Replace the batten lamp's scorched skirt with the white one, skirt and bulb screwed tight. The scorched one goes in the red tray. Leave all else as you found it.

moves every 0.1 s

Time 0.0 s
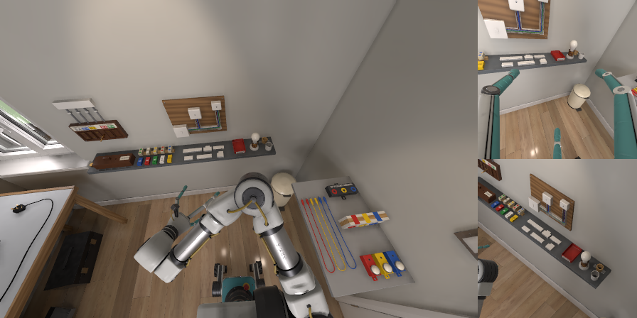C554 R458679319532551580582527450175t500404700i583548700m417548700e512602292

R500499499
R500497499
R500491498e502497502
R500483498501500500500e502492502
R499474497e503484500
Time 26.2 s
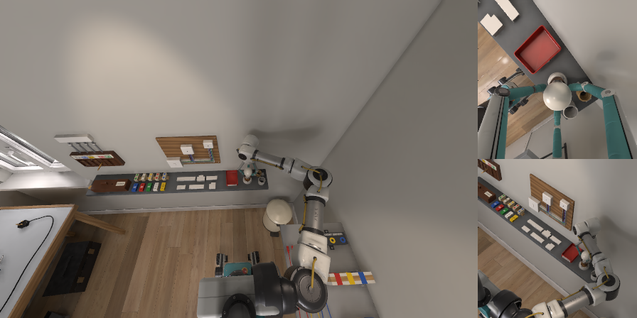C554 R517734390500600500591500541053t500467699i528517699m471517699e585652328

R500498499500446500500t500526493
R500497499500434500500i468480488m534480488
R500497499500431500500e499503501
R500497499500430500500
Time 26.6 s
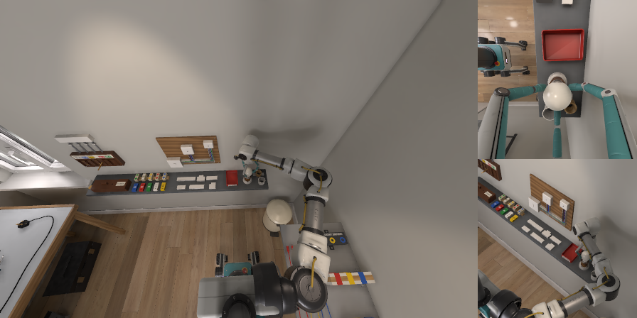C554 R517734390500600500546500589053t500467699i528517699m471517699e585653328

R499497499500429500500e501500499
R499497499500429500500
R499497499500429500500
R499497499500429500500e501501499
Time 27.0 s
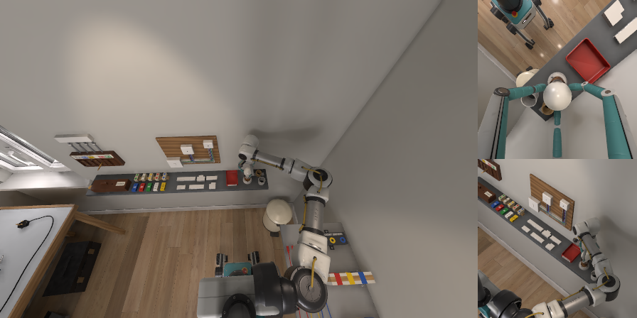C554 R517734390500600500456500590053t500467699i528517699m471517699e585654328

R499497499500429500500
R499497499500429500500
R499498499500430500500e500502500
R499497499500430500500
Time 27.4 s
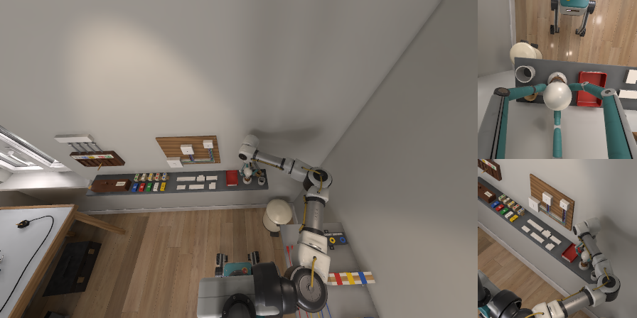C554 R517734390500600500408500539053t500467699i528517699m471517699e585654328

R499497499500429500500e498500501
R499497499500429500500
R499497499500429500500
R498497499501429500500e500500500
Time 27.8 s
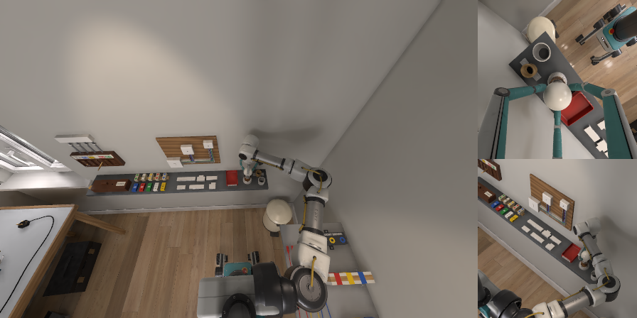C554 R517734390500600499413499450053t500468699i528517699m471517699e585655328

R498497499501432500500
R498496499501438500500
R498496499500449500500
R499495499500462500500
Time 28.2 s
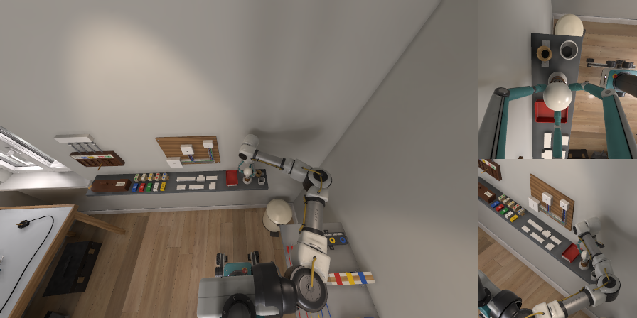C554 R517733390500600500460500409053t500468699i528517699m471517699e585655328

R499496498500476499500
hold
R499499498500495500500
hold
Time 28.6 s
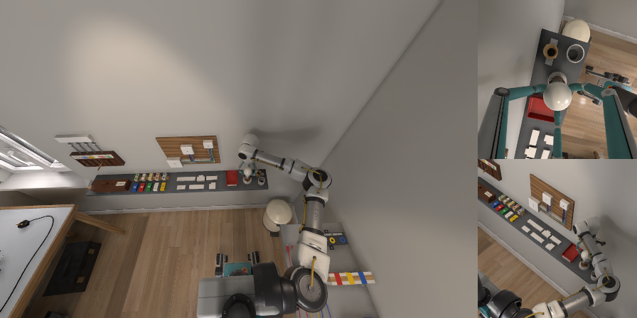C554 R517732390500600500480500402053t500468699i528517699m471517699e585655329

hold
hold
R499491499500506500500
R499482499500513500500e501489499
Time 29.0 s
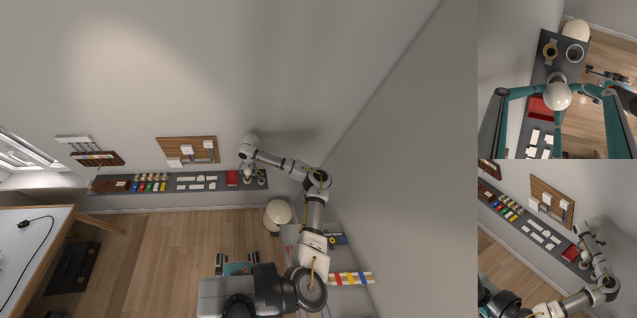C554 R517732390500600500477500403053t500468699i528517699m471517699e585655328

R501476500501518500500
R504475500501521500500i467481488
R509481502501522500500
R514486503501522500500
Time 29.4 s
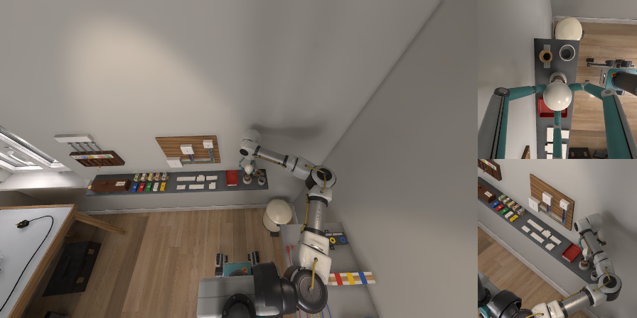C554 R518724390500600501458501409053t500468699i528517699m471517699e587650328

R519493505501522500500
R522496506502522500500
R524498507502522500500
R525500508502522501500
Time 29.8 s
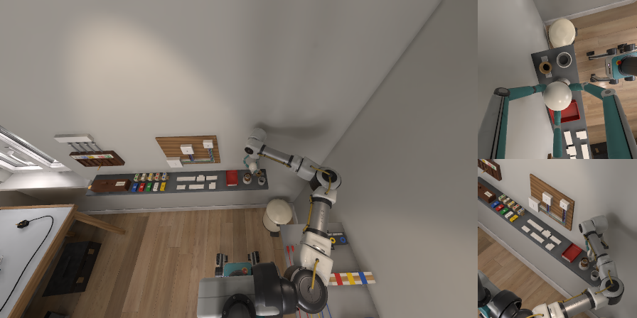C554 R525723393500600503436502423053t500468699i528517699m471517699e591650326

R528503512502522501500e514502493
R529508516502521501500e510502495
R527520518502517500500
R521531517501512500500
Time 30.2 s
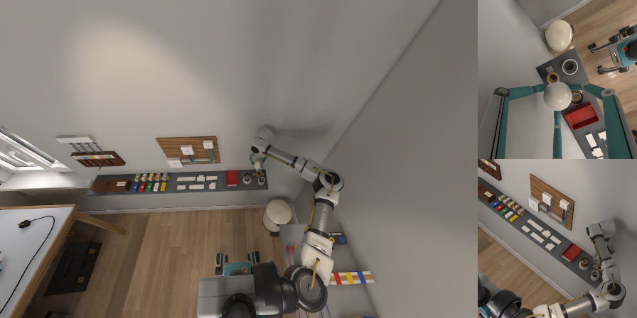C554 R535727399499600505419502441053t500468699i528517699m471517699e594652325

R513528511
R506516506
R501503501
hold
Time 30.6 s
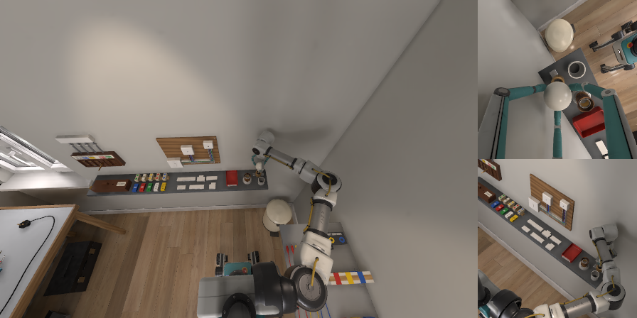C554 R538735402500600505416502446053t500468699i528517699m471517699e594656325

hold
hold
R499506499500501500500
R499513498
R499519498
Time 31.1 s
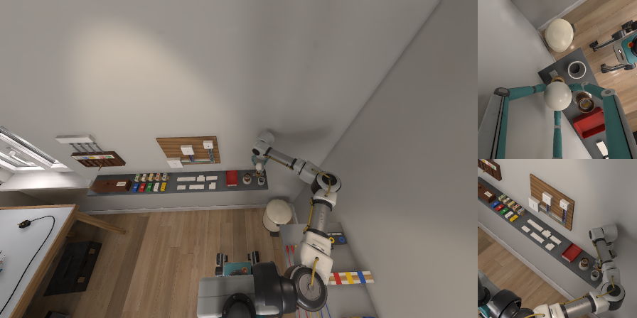C554 R538737402500600505416502446053t500468699i528517699m471517699e594657325

R498520499
R498520499
R499519499
R499513499
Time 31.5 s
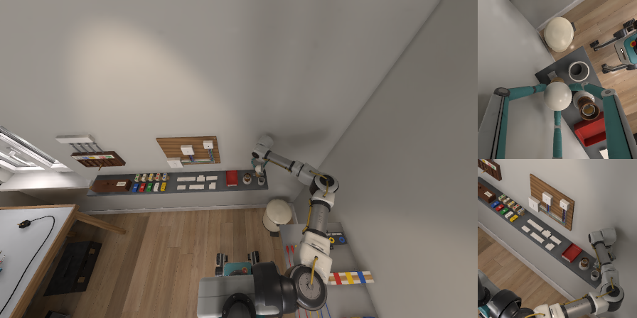C554 R538744402500600505416502447053t500468699i528517699m471517699e594661325

hold
Rt500525493i466481487m533479487
hold
hold
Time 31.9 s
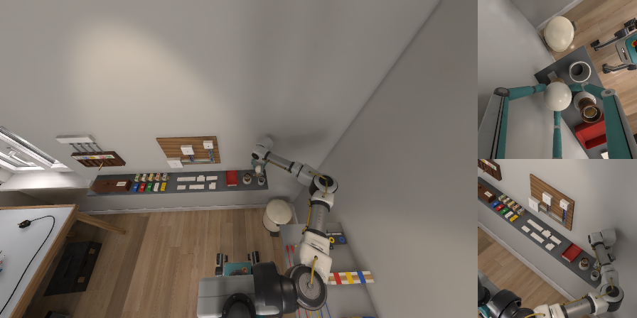C554 R538746402500600505416502447053t500468698i528517699m470517699e594662325

Rt500513497i483490495m518489495
R499499498t500501500i501500500m501500500
Rt500499500m500501500
R499497498t500499500i501500500m499501500
R499490498t500498500i501500500m499501500
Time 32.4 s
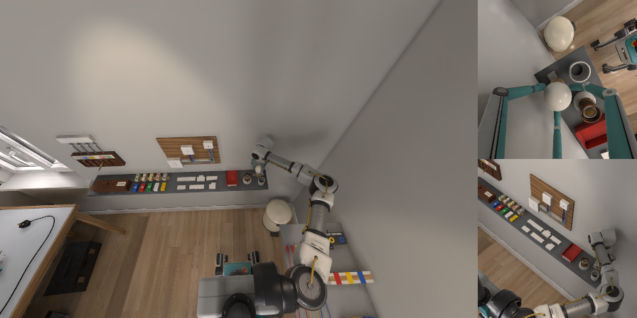C554 R538746402500600505416502446058t500465699i530518699m468518699e594662325

R499480499t500498500i502501500m499501500
R498468499t500497500i503502500m498501500
R494462497500501500500t500498500e499482501
R481467491499505500500i502501500e494484503
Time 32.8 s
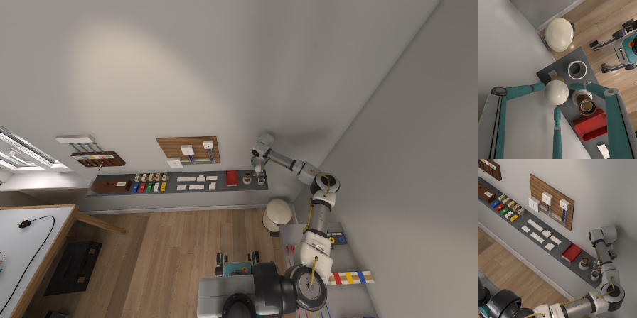C554 R538737402499600505415502447063t500462699i532520699m467519699e594658325

R468478484498511500500t500499500e488489506
R460492480497523500500t500499501e484496507
R461502481497534500500t500499501i501500501e482500508
R467507483497542501500
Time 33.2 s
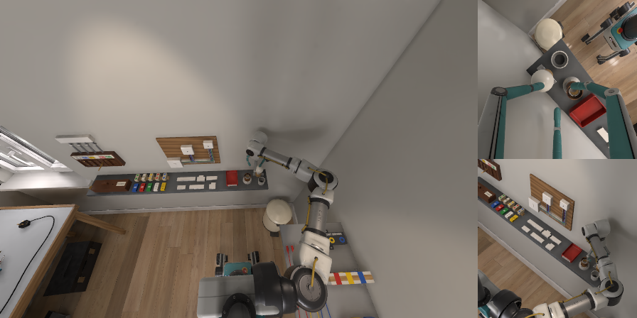C554 R527733396500600503406501467065t500461699i534520699m466519699e589655327

R473511484498545501500
R476511486498546501500
R479510487499547501500
R485508491499551500500e492504503
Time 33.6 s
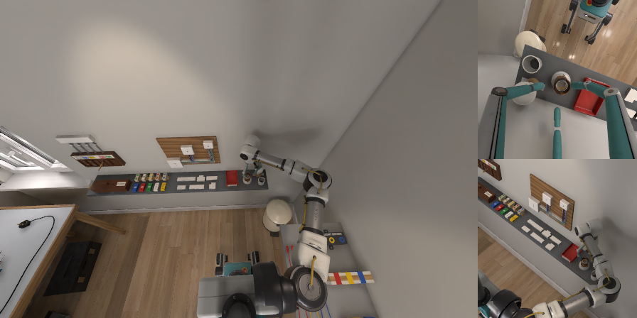C554 R518737391500600500402500519065t500461700i534520700m466519699e586657329

R492505494500556500500e497501501
R497503497500560500500e498501501
R499502498500562500500
R499502499500562500500
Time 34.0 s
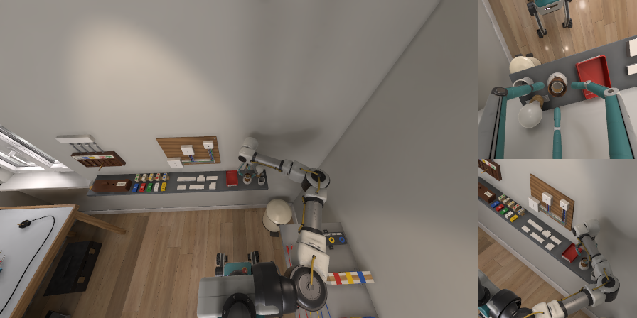C554 R517739390500600500435500576065t500461700i534520700m466519699e585658329

R499502500500562500500e501502499
R499502499500562500500
R499502499500562500500
R499502499500562500500e501502499
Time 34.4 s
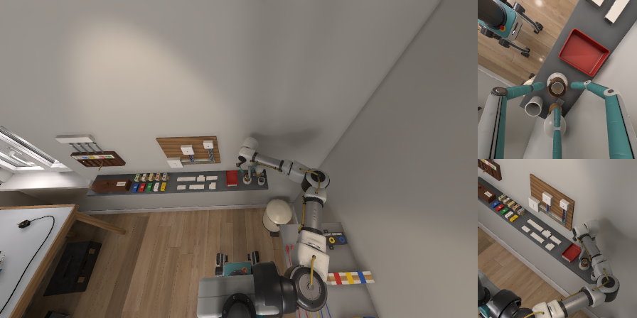C554 R517739390500600500502500600065t500461700i534520700m466519699e585658329

R499503499500562500500
R499503499501562500500
R499504499501560500500e500503500
R499507499500555500500e501504499
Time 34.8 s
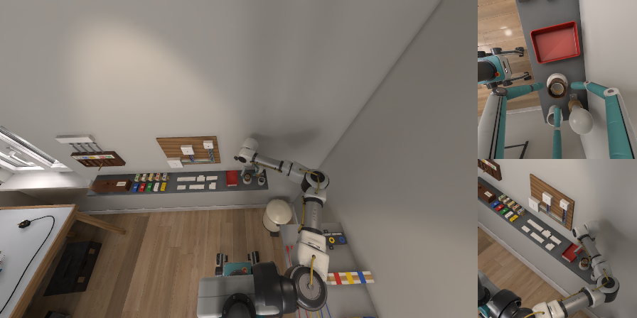C554 R517741390500600500560500580065t500461700i534520700m466519699e585659329

R499512499500548500500e499506500
R499516498500544500500
R499517499500541500500
R499516499500537500500
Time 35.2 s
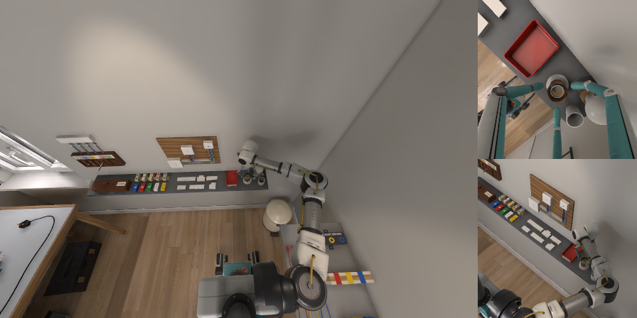C554 R517746390500600500596500529065t500461700i534520700m466519699e584662329

R499514499500532500500
R499510499500524500500
R499506499500516500500
R500503498500509500500
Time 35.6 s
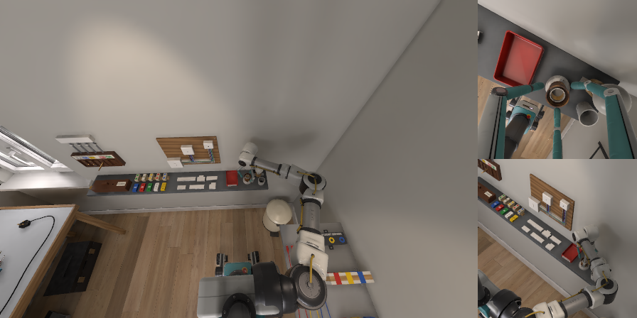C554 R517750390500600499600500497065t500461700i534520700m466519699e584665329

hold
hold
hold
Rt500503500i497498500m502499500
Rt500505500i495497500m504498500
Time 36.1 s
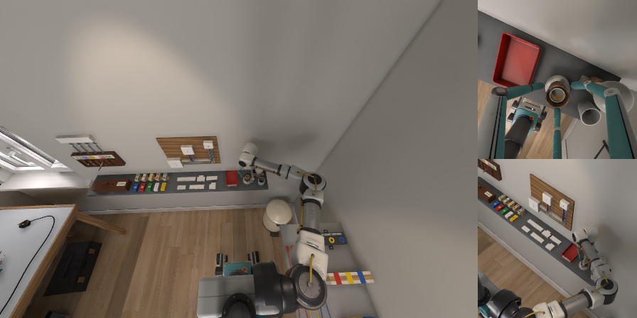C554 R517751390499600500600500494065t500461700i534520700m466519699e584665329

Rt500505500m504498500
Rt500505500i495497500m504498500
Rt500505500i495497500m504498500
Rt500505500i495497500m504498500
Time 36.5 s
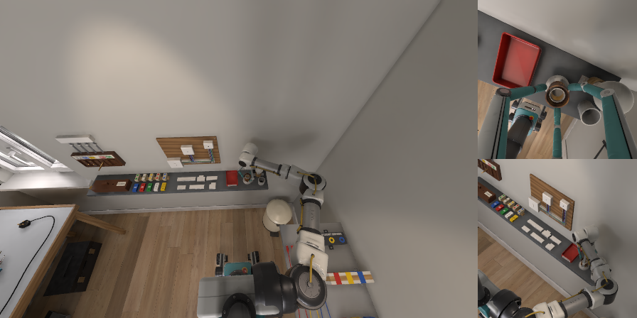C554 R517751390500600499600500494052t500468700i528516700m471517699e584665329

Rt500505500i495497500m504498500
Rt500505500i495497500m504498500
Rt500500499i499499500m504497500
Rt500506498i493495497m506496498
Rt500516495i480488493m518489494
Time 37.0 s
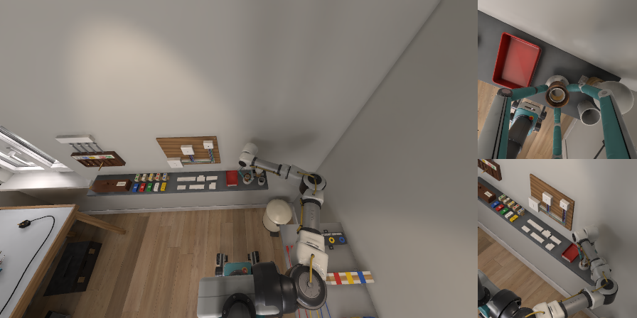C554 R517751390500600499600500494043t500472699i524514700m476514699e584665329

Rt500526492i468482487m529483488
R498498499501496499500t500528491i466481486m532481487
R499498499501478499500e500496500
R499497498500458500500i467480486
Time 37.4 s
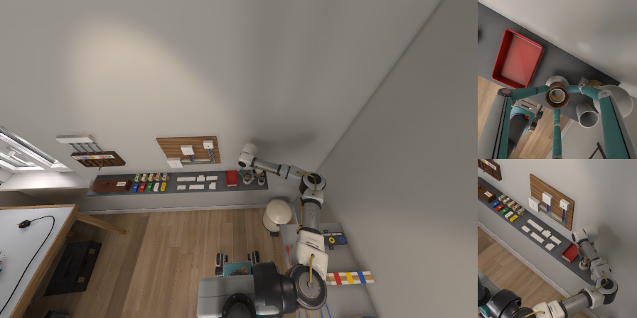C554 R517751390500600500600500501040t500474698i521515699m476513699e584665329

R499497498500442500500t500526492i469478486m533482487
R499497497500435500500i472476487m535485487e500498500
R499497497500433500500
R499497498500433500500
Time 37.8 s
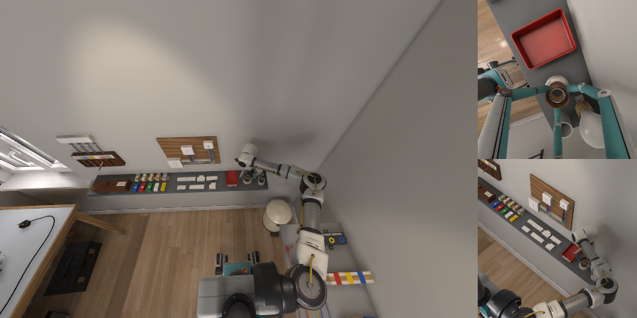C554 R517751390500600500569500572040t500474698i523513699m477514699e584664329

R499497499500433500500i468479486m532481487e500498500
R499497499500433500500
R499497499500433500500
R499497499500433500500e500497500
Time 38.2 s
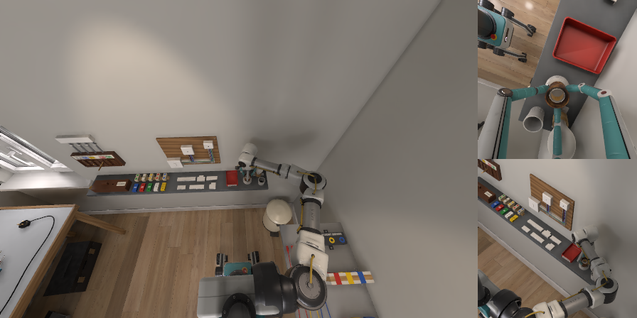C554 R517751390500600500499500600040t500474698i522513699m477514699e584663329

R499497499500433500500
R500497499500433500500
R499497499500433500500e498498501
R499497499500434500500
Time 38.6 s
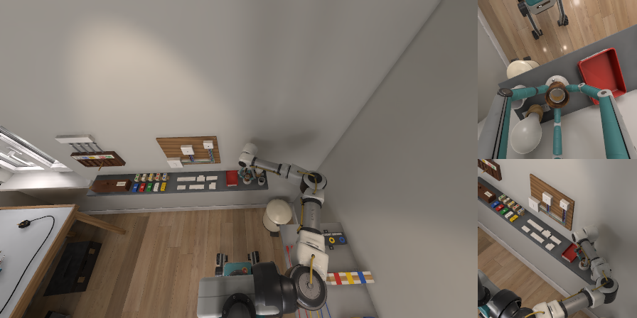C554 R517751390500600500429500570040t500473698i522513699m477514699e584663329

R499497499500434500500
R499498499500433500500e498499501
R499497499500433500500
R499497499500433500500
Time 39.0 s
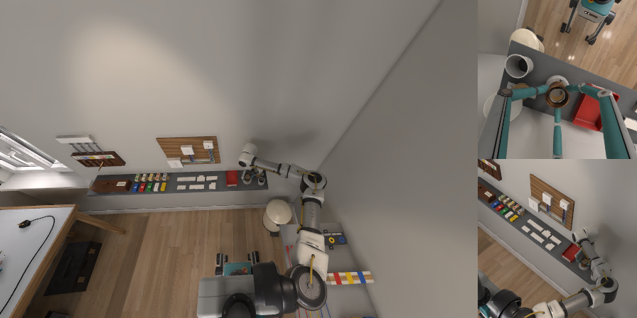C554 R517751390500600500400500501040t500473698i522513699m477514699e584662329

R499497499500433500500e498499501
R499498499501433500500
R499497499501433500500
R499497499501433500500e499498501
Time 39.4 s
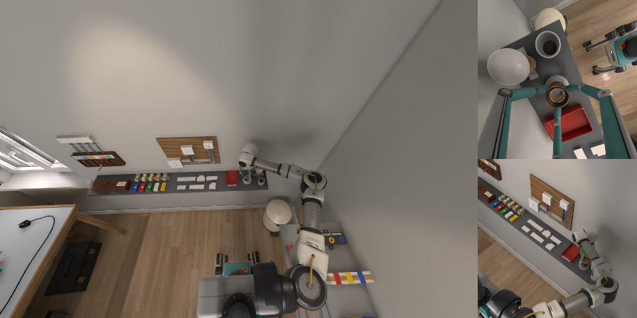C554 R517751390500600500428500430040t500474698i523513699m477514699e584662329

R499497499500433500500
R498497499500433500500
R498497499500434500500i467480486m532480487e498499501
R498498499501434500500
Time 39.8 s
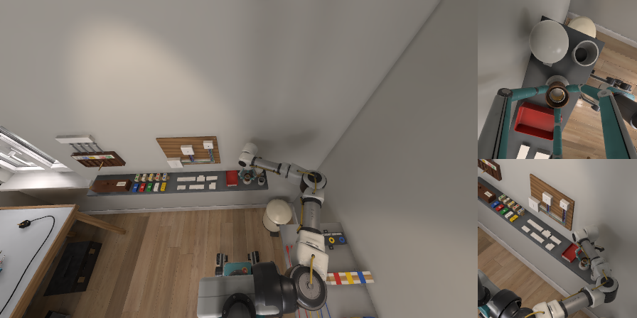C554 R517751390500600499488499401040t500474698i522513699m477514699e584662329

R498497499501433500500
R498497499501436500500e500499500
R498498499500455500500
R498498498500476500500
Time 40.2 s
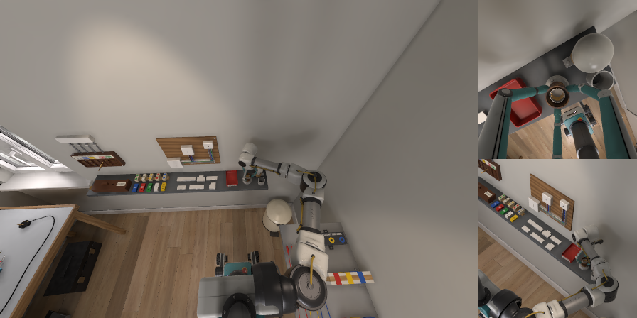C554 R516751390500600500559500419040t500474698i522514699m476514699e583661329

hold
hold
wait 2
R499497498t500513497i483489495m517490495
R499496498t500499500i500500501m500500501
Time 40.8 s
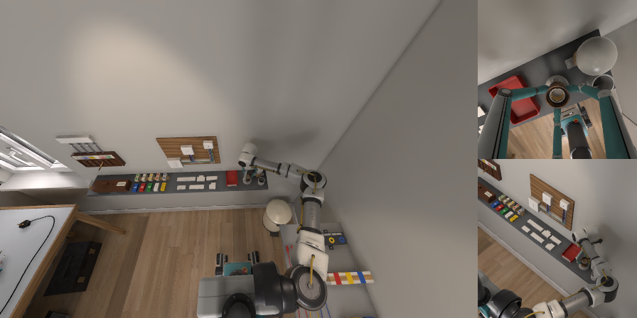C554 R516751390500600500562500422040t500474698i522514699m476514699e583661329

R499496499500503500500i501500500m499500500
R499497499500509500500t500499500i501501500m499501500
R499498499500527500500t500499500i501501499m499501499
R499498498500547500500t500498499i501501499m498501499e499501501
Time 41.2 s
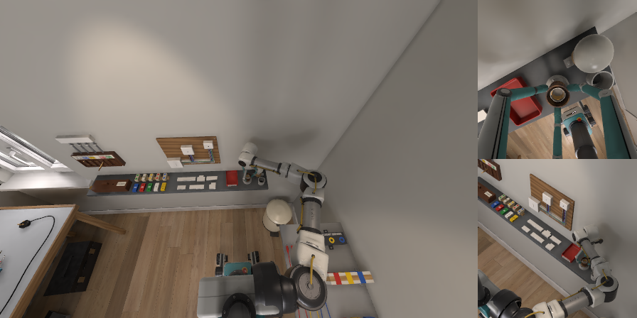C554 R516750390500600500553500415046t500471699i526515700m474515700e583661329

R500499498500561500500t500495500i505503499m496502500
R499499498500567500500
R500500499500569499500t500497501i503501500e501501499
R500500499500569499500
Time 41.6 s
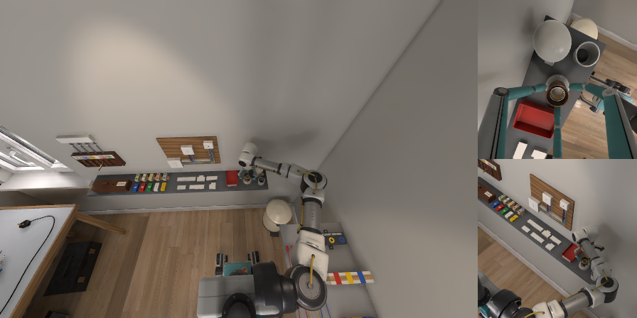C554 R517750390500600500483500402056t500466699i530518699m471517699e584661329

R499499499500569499500
R499499499500569500500e500501500
R499499499500569500500
R500499499500570500500
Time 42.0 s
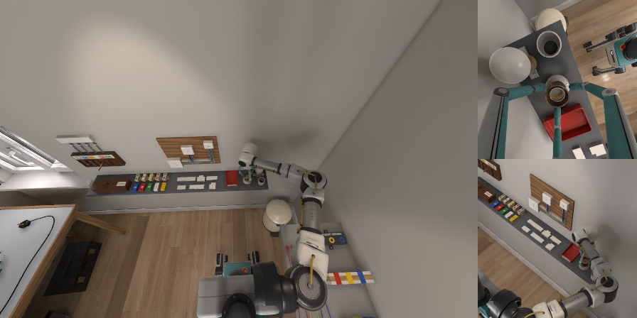C554 R517750390500600500417500444056t500466699i530517699m471517699e584661329

R499499499500570500500e501501499
R499499498500570500500
R499499498500569500500
R499499499500569500500e501502499
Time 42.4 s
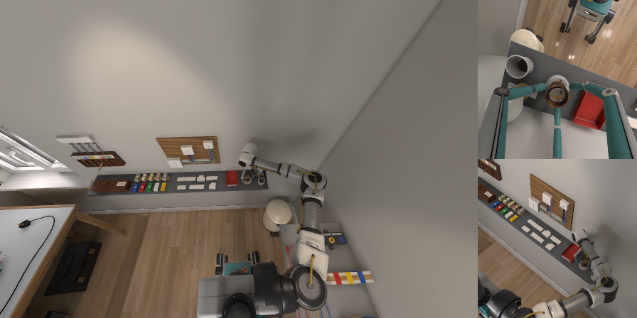C554 R517750390500600500401500512056t500466699i530517699m471517699e584662329

R499499499500569500500
R499498499500569500500
R499499499500569500500e500501500
R500499499500569500500
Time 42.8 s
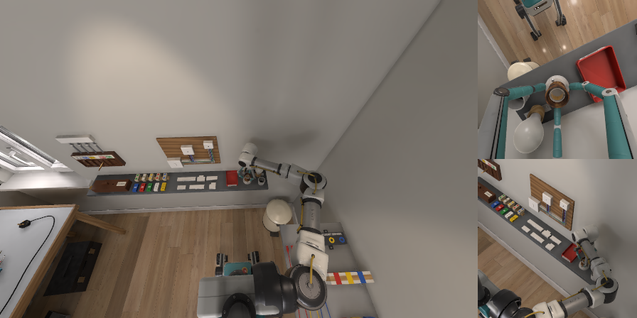C554 R517750390500600500448500585056t500466699i530517699m471517699e584662329

R500499499500569500500
R499498499500570500500e500502500
R499499499500570500500
R499499499500569500500
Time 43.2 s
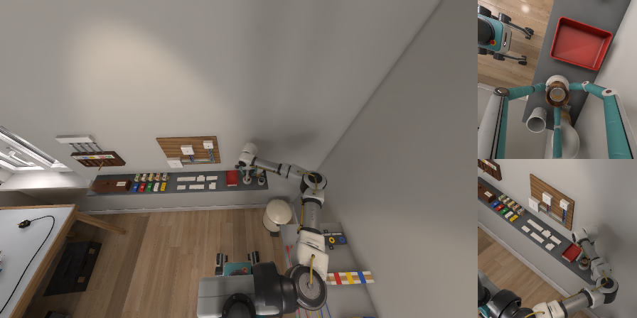C554 R517750390500600500516500599056t500466699i530517699m471517699e584662329

R499499499500569500500e501502499
R499499499500569500500
R499498499500569500500
R499499499500566500500e500501500
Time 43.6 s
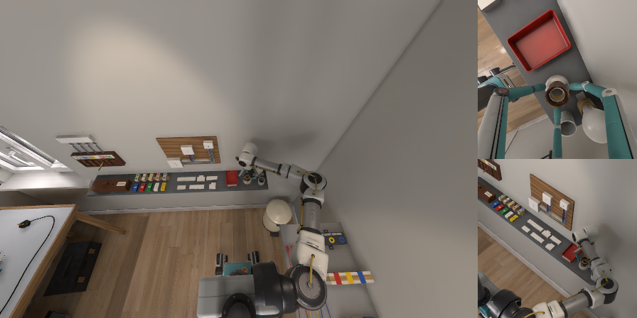C554 R517750390500600500582500557056t500466699i530517699m471517699e584663329

R499499499500547500500
R499499499500526500500
hold
hold
